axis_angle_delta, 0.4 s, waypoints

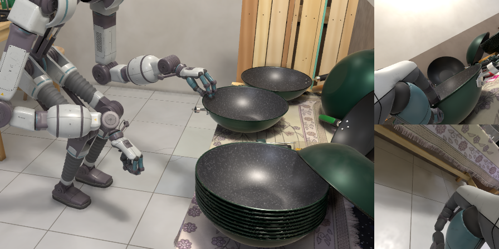R 435 -163 334, 3 -10 -99, 96 -26 6, 0, tips 24 46 133, 27 69 136, 9 56 78. L 667 126 646, 67 -13 -73, -72 14 -68, 0, tips 21 -50 152, 29 -67 155, 6 -68 154. Base. Camera 1251 -1411 1347, -36 81 -46, 91 42 2

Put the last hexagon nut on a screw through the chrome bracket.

right thumb: 0.0 0.4 -0.2; index: 0.1 -0.5 -0.2; middle: 0.0 0.0 0.0
left position: 0.0 -0.3 0.2; rotation: 0.10 -0.07 0.99 1.1; thumb: 0.0 -0.1 0.0; index: 0.0 0.1 0.0; middle: 0.0 0.1 0.0
base: 0.0 0.0 0.0
